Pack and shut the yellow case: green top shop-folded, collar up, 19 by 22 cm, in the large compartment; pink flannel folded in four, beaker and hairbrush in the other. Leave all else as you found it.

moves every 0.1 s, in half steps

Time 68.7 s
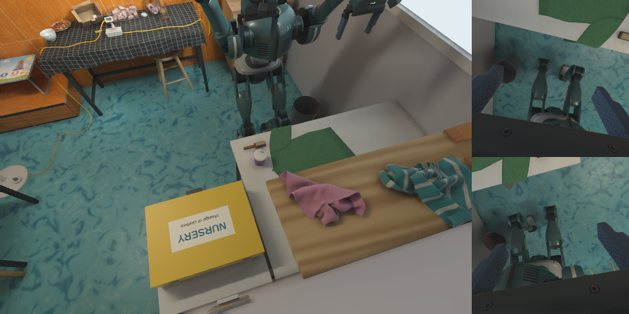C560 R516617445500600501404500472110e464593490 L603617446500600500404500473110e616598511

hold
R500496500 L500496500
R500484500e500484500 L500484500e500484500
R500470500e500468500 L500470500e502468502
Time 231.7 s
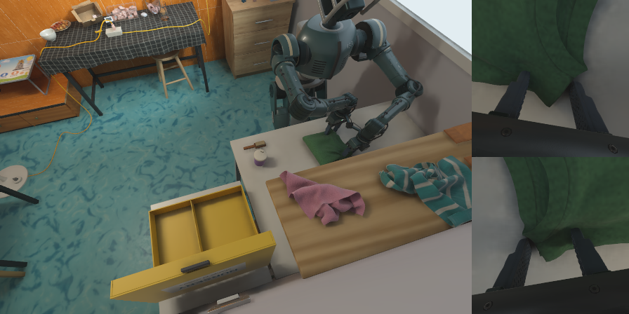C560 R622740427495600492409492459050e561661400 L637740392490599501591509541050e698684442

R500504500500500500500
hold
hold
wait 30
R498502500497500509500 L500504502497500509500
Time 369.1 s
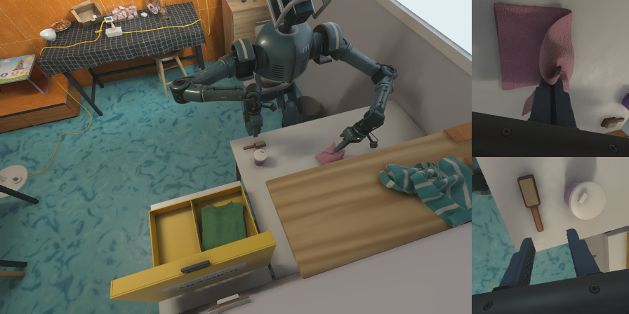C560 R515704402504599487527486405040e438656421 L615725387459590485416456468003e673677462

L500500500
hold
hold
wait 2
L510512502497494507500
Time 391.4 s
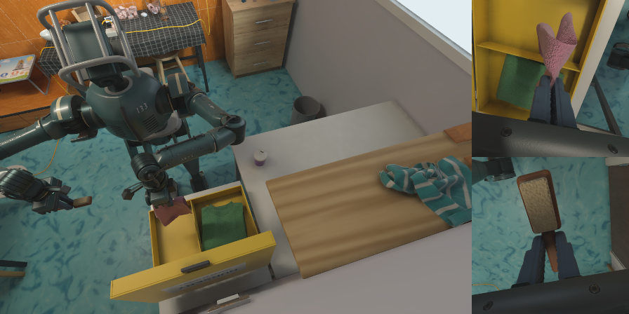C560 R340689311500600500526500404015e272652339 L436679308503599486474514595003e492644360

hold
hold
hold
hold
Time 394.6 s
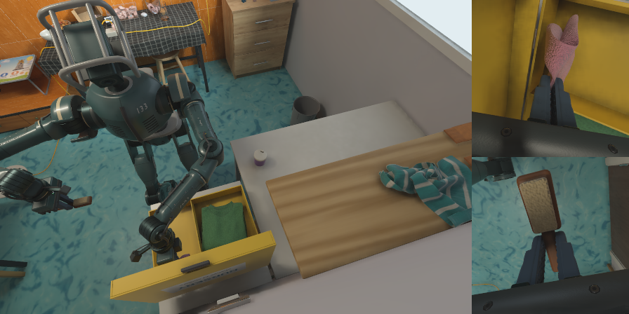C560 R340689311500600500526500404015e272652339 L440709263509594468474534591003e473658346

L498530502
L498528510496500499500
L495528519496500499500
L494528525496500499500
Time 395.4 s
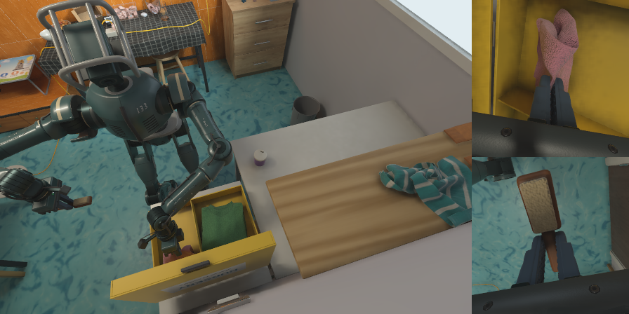C560 R340689311500600500526500404015e272652339 L437724274511592463474539589003e480664350

L491536534
L490532530502500502500
L492530527504500501500
L494528525504500501500
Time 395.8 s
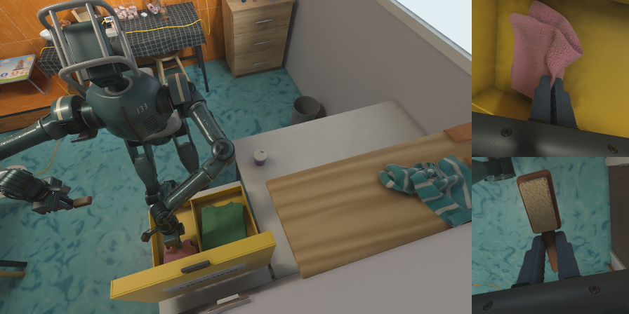C560 R340689311500600500526500404015e272652339 L435730280510593465474537589003e483668352

L494528525504500501500
L493526523504500501500
L496516515
hold
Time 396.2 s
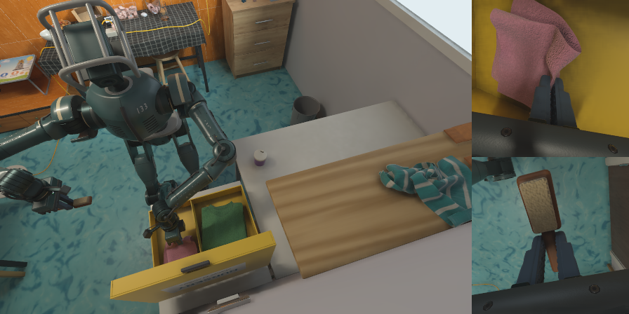C560 R340689311500600500526500404015e272652339 L434735284509594467473534590003e484670353

hold
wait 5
L501500504
L499502506500500500510
hold
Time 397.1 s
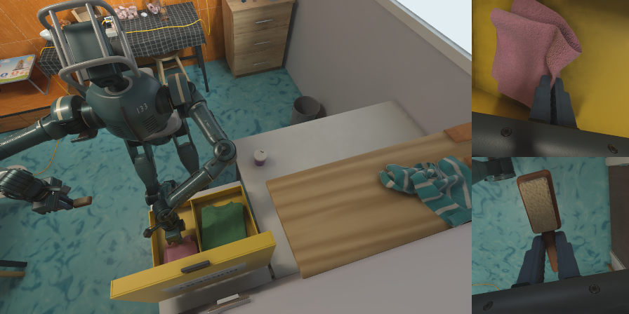C560 R340689311500600500526500404015e272652339 L434735285509594467473534590005e484671353

L500502502
L500500502
hold
hold
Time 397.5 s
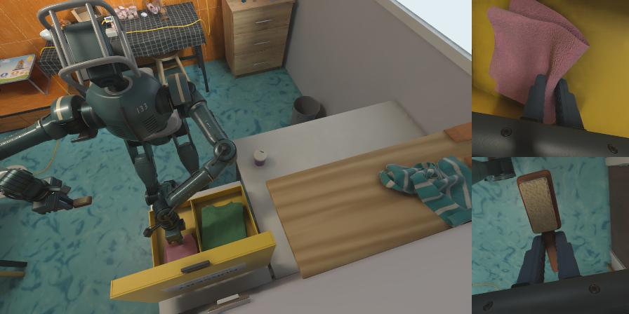C560 R340689311500600500526500404015e272652339 L434735285509594467473534590013e484671353

hold
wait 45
L498500510
L495498521
L493498523
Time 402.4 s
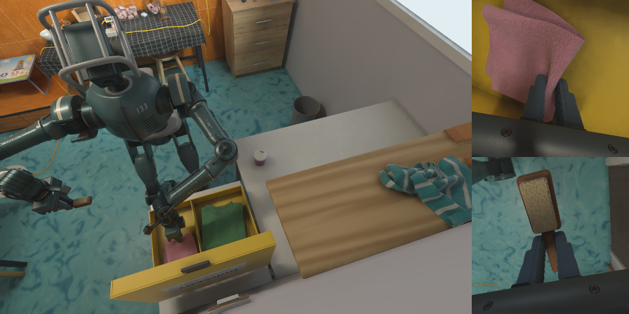C560 R340689311500600500526500404015e272652339 L433735288509594467473535590013e485671354

L493498523
L494496525
L493494523
L493490521
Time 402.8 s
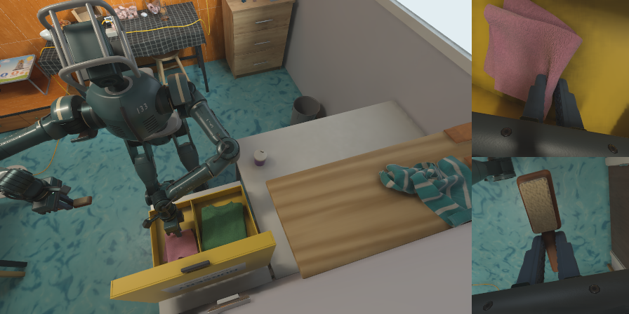C560 R340689311500600500526500404015e272652339 L432734293509594467473534590013e487670355

L495486519502500500503e504488501
L497476519504502499500e506478501
L498466516506502501504
L502452512506502501500
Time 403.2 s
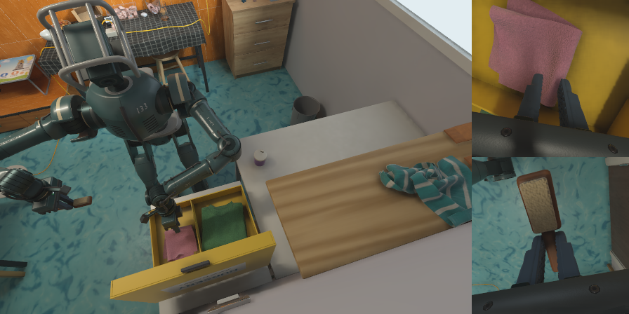C560 R340689311500600500526500404015e272652339 L431727297509595470474532591020e488667356

L505442509506502501510
L507436507507500503500
L510434502507500503511
L514430498506500501500
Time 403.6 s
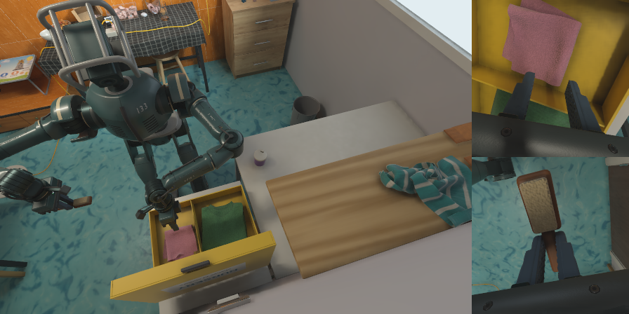C560 R340689311500600500526500404015e272652339 L433715298507596473474527593039e491660357

L516430496506500501500
L510456499504500501500
L504486499
hold
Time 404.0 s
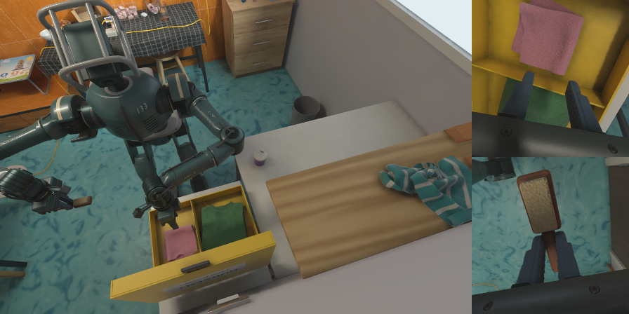C560 R340689311500600500526500404015e272652339 L435705298506597476474524593040e491656357

hold
L521512475504500501488
L541522451508498501477
L547528449509498503500
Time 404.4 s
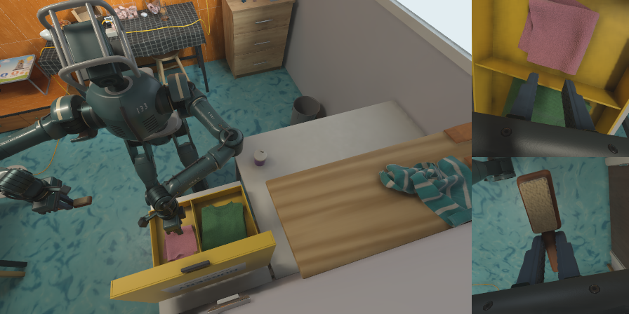C560 R340689311500600500526500404015e272652339 L441708291506598481473520594026e490657356

L542530455509500503477e491508491
L535532460509500503500
L527532466506498501500
L521538475504498501500
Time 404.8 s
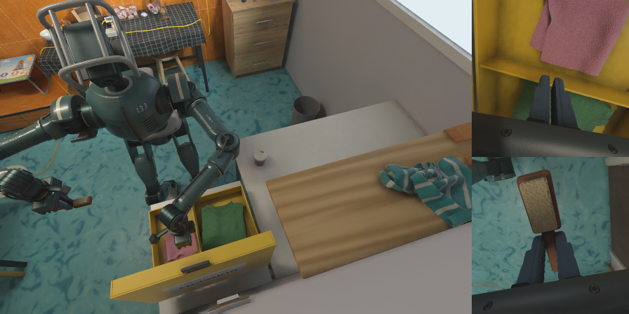C560 R340689311500600500526500404015e272652339 L448716283504599487472514595005e487660354

L517542479502500500495
L513546482502500500500
L510548484502500502500
L508546489502500502500
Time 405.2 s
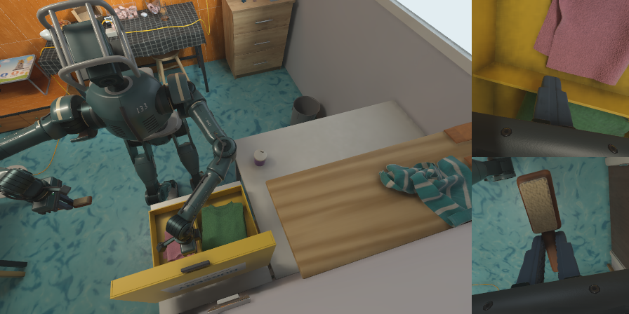C560 R340689311500600500526500404015e272652339 L451726279503599489472511595000e484665352

L507542493502500500500
L503536495
L502532500
L502528502
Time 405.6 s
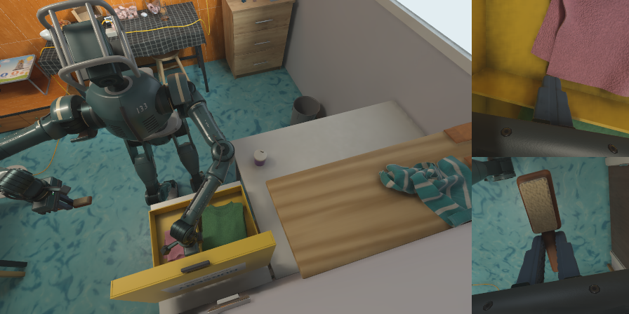C560 R340689311500600500526500404015e272652339 L451734279503599490472511595000e482670352

L502528500
L500524500
L500520500
L500512500
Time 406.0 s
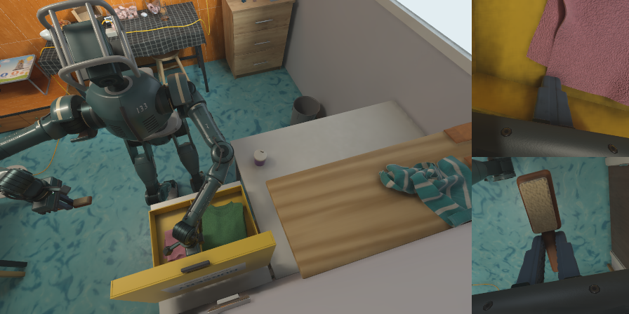C560 R340689311500600500526500404015e272652339 L452739279503599490472511595000e481672352

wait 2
L500502500
L500504500
L500504500
hold
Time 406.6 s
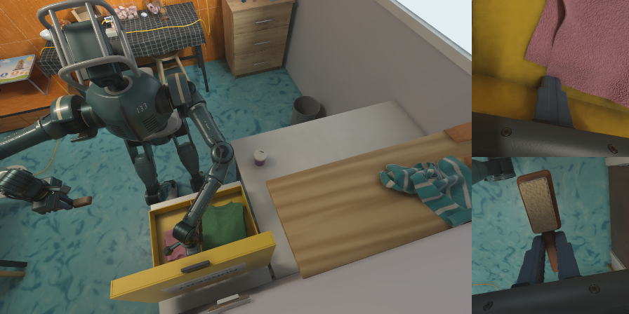C560 R340689311500600500526500404015e272652339 L451739279503599489472511595000e481673352

hold
L499504494
L498502488
L496502486
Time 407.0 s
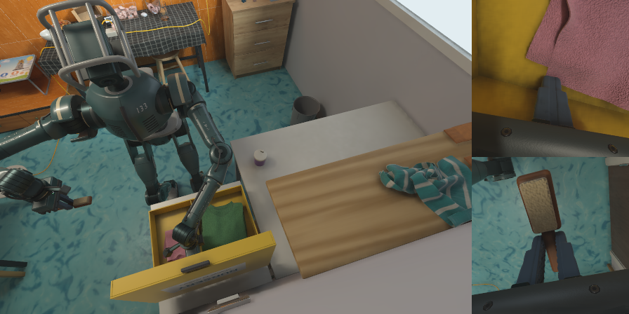C560 R340689311500600500526500404015e272652339 L451739277503599490472511595000e480673351

L496502486
L498502486
L498502486
L498502486
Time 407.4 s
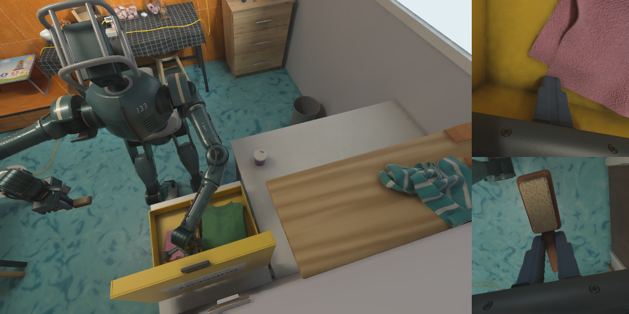C560 R340689311500600500526500404015e272652339 L451739274503599490472511595000e477673350

L496502486
hold
hold
hold
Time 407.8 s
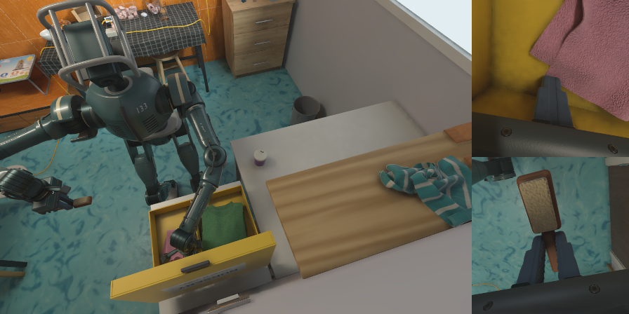C560 R340689311500600500526500404015e272652339 L450739273503599490472511595000e475673348

L500490500e501488496
L500478500
L500468502
L499464504500500500510
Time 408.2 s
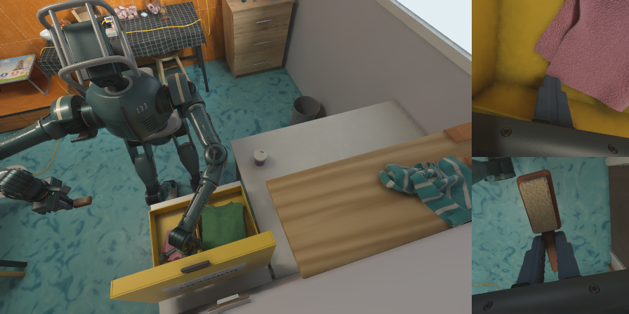C560 R340689311500600500526500404015e272652339 L450734273503599489472511595000e476670348

L497458509498500500508
L492452515496500499513
L489444524494502499500
L485442533496502499512
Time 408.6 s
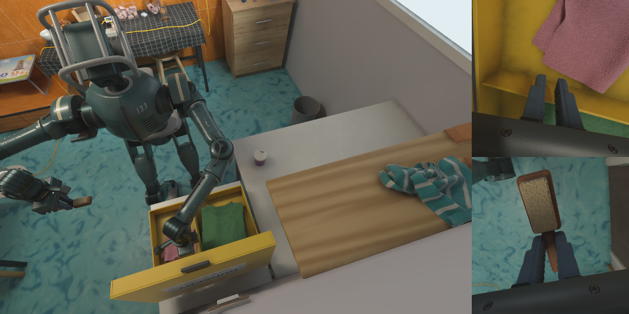C560 R340689311500600500526500404015e272652339 L448723277504599486473515595018e481665351

L484442539496500499500e531466516
L480444543496500499510
L478448546494502499500
L477454548491502497512
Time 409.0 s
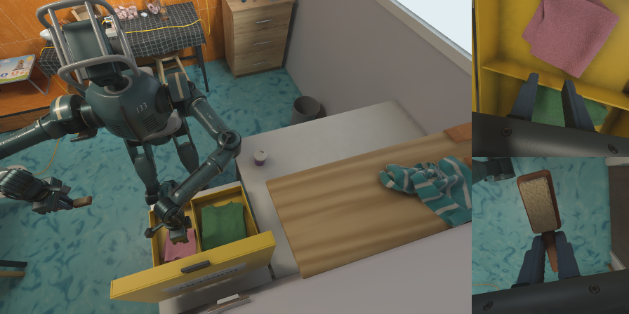C560 R340689311500600500526500404015e272652339 L444711287505598481474520594034e488659355

L474458554491500497500
L472460557494500499500
L483476537
L496494511500500500500
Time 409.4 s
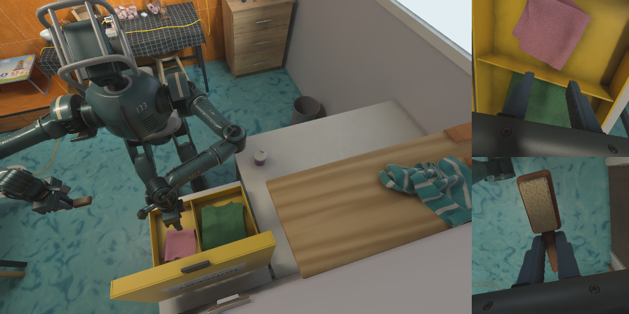C560 R340689311500600500526500404015e272652339 L439704297506597476474524594041e493655359

hold
hold
L516494524502490502503
L531486548504480501506
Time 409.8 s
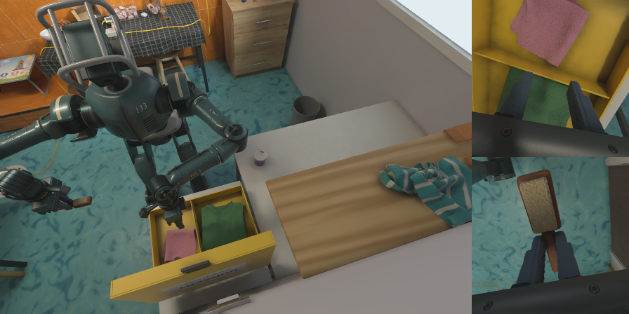C560 R340689311500600500526500404015e272652339 L442703300507597478469523592047e494655360

L538484555504478501500e536488535
L538488553505478503504e536488539
L540488553505476503500
L540488553504476501503
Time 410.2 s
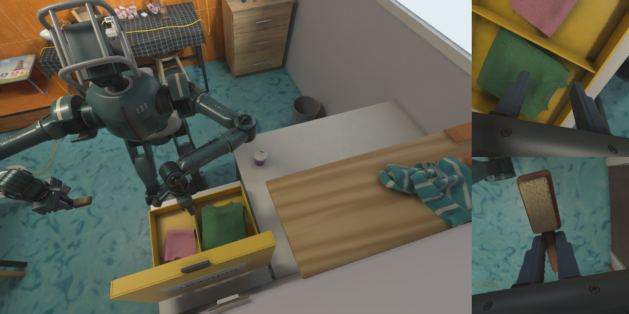C560 R340689311500600500526500404015e272652339 L450700312509598482453520586054e503653369

L540490553504478501500
L542492552505478503503
L544494552505478503500
L544494552504478501503
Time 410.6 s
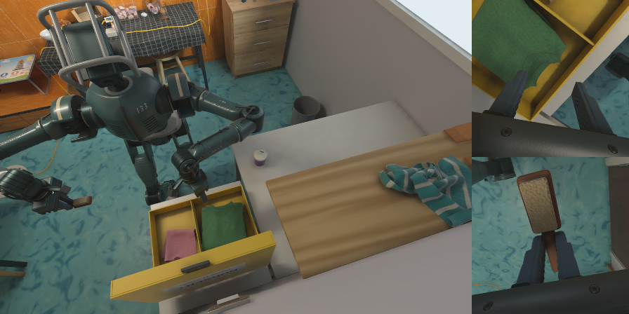C560 R340689311500600500526500404015e272652339 L460698323509599486438517577060e510653379

L544496552506478501500
L546498550505478503503
L548500550503478504500
L550502549503478504503
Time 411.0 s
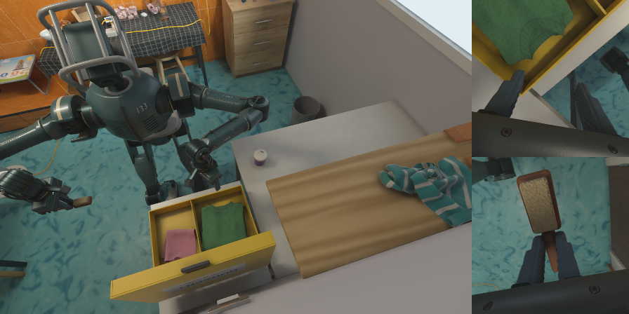C560 R340689311500600500526500404015e272652339 L470698335509599490426513566066e516654392

L550502551505478503500
L552502551505478503503
L554502551503476504500
L554504551501476506504
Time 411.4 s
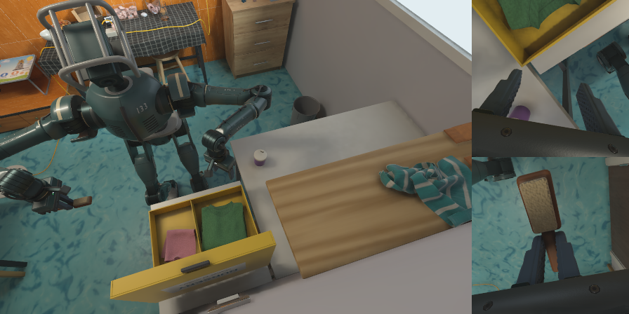C560 R340689311500600500526500404015e272652339 L482698346508600494415510552072e520656409

L556504550503478506500
L556504550503478504500
L556506548503478504500
L556508548503478504505
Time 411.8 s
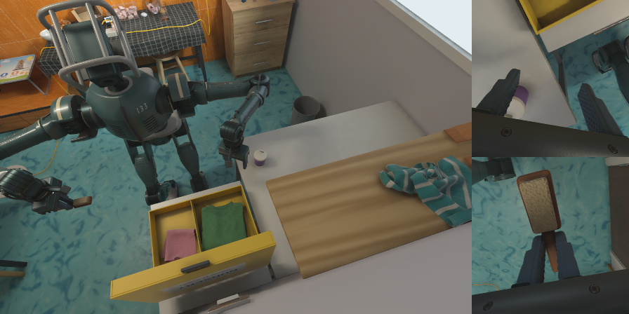C560 R340689311500600500526500404015e272652339 L495699357505600497407506536077e520657426

L556508548503478504500
L555506546503478504503
L553508547503478504500
L551510545503478504504
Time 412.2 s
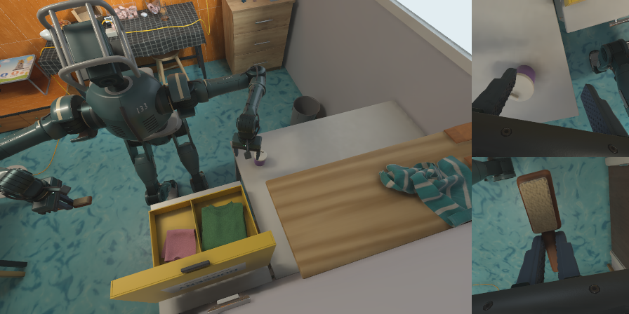C560 R340689311500600500526500404015e272652339 L507701368502600499402502520084e517658441

Re498500500 L551512543503478504500e483508547
L549514543503478504500
L549526543500482502500
L549540543500486500500
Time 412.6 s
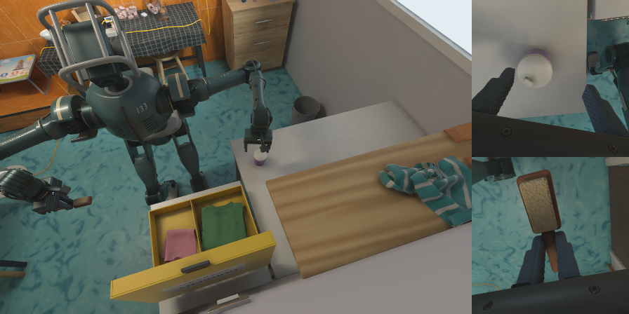C560 R340689311500600500526500404015e272652339 L518706377500600500400500505085e513659451

L542554538500488500500
L530562528500490500500
L516562516
L505556505e500502502
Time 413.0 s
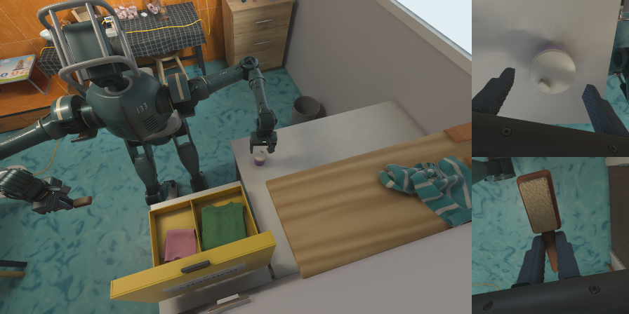C560 R340689311500600500526500404015e272652339 L524719383499600500400499499085e510658457

L500554500e505504495
L500554498e507502491
L500556498e508500489
L500552500
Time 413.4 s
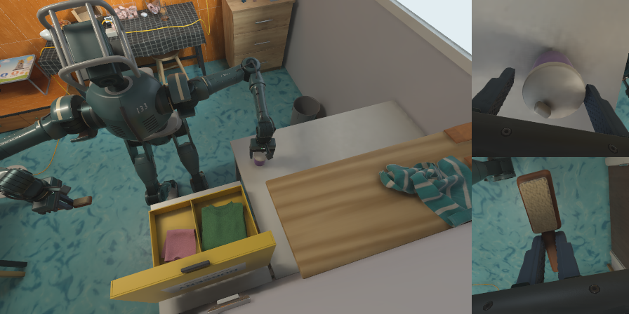C560 R340689311500600500526500404015e272652339 L524732383500600500400500500085e511658455

L500530500
hold
L500500500
L500500500
L500500500500498500496
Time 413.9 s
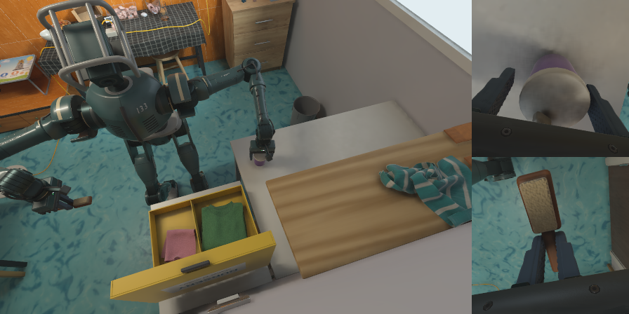C560 R340689311500600500526500404015e272652339 L524734383500600500400500499085e511658454

L496500503
L495500505500500500496
L497500505500500500495
hold
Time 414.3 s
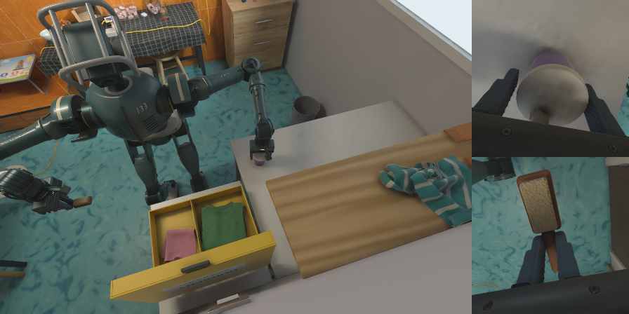C560 R340689311500600500526500404015e272652339 L523734383500600500400500499076e511658455

hold
L500500500500500500496
hold
L500500500500500500496
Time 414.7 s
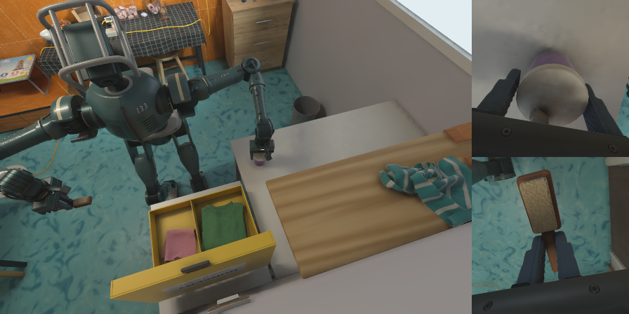C560 R340689311500600500526500404015e272652339 L523734383500600500400500499068e511658455

hold
L500500500500500500496
hold
L500500500500500500496
hold
L500500500500500500496
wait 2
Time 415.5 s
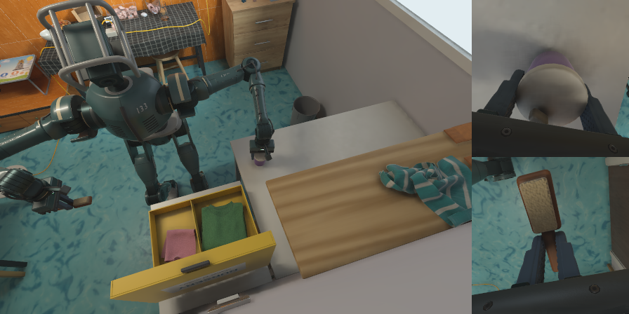C560 R340689311500600500526500404015e272652339 L523734383500600500400500499063e511658455

L498462498
L495426497
L493422497
L491438493
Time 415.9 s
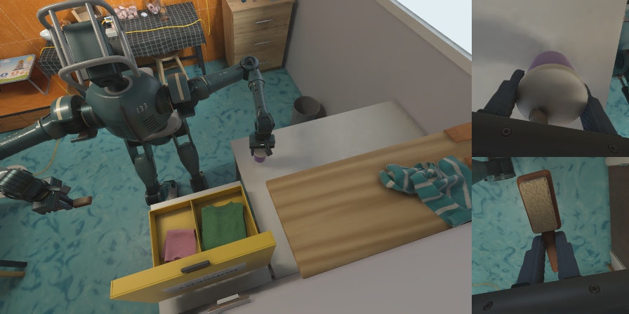C560 R340689311500600500526500404015e272652339 L522722383500600500400500499063e510658457

L484456488
L477470481500496500500e510506486
L468476474500494500500e511508478
L459480470500494500500
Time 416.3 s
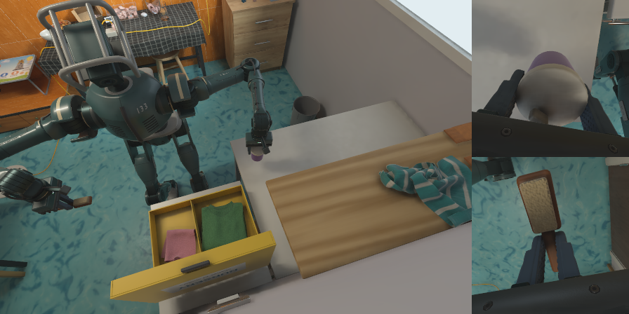C560 R340689311500600500526500404015e272652339 L517714379500600500400500496063e511659454

L452482463500496500500
L445482458500496500500
L440484452500494500500
L438488451500494500500
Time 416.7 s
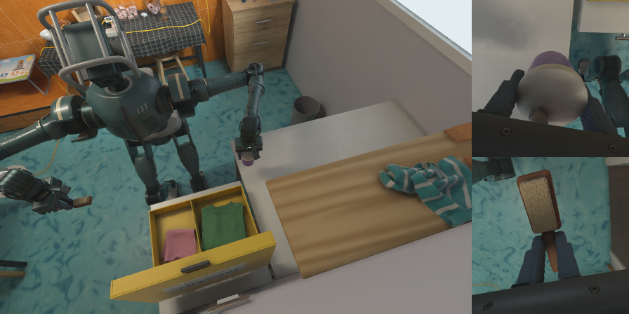C560 R340689311500600500526500404015e272652339 L505710370500600500400500492063e515658444

L436490449500494502500
L434492449500496502500
L436494451500496500500
L440496452500494500500
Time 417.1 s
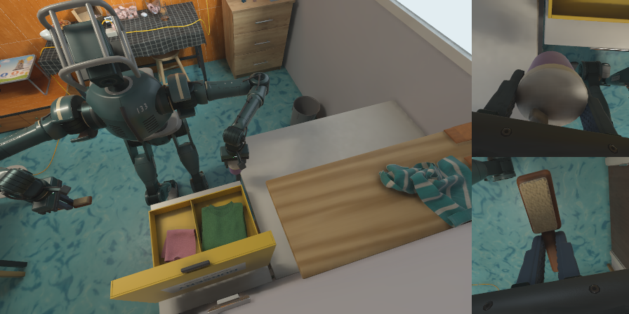C560 R340689311500600500526500404015e272652339 L491708358500600500401500488063e520658428

Re500502500 L440498452500494500500e505492422
L438500451498496500500
L433500445498496500500
L431500444500494500500
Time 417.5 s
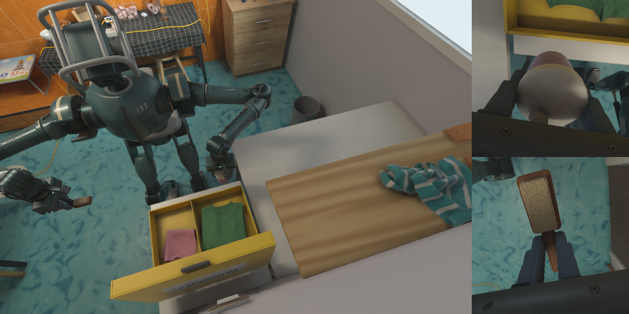C560 R340689311500600500526500404015e272652339 L477708347500600500401500484063e520657409

L429500442
L424500440500496502500
L424500440498494502500e464494404
L424500440498494500500e460492411
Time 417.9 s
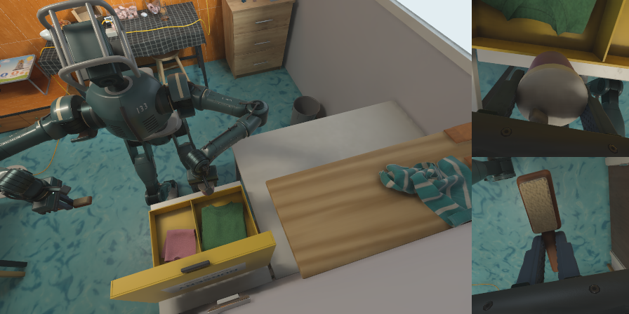C560 R340689311500600500526500404015e272652339 L460708334500600500402500480063e514657387

L426500440e453498412
L429502442500496500500e452498422
L434502447500494500500
L438500453498494500500
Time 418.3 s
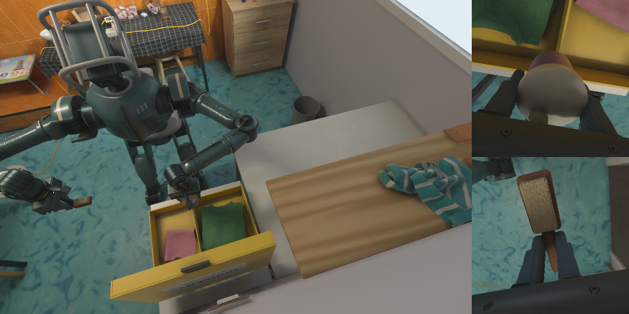C560 R340689311500600500526500404015e272653339 L444709321500600501403501477063e503656368

L445500456498496500500
L452504463498496500500
L461504469498496500500
L470506476500496502500
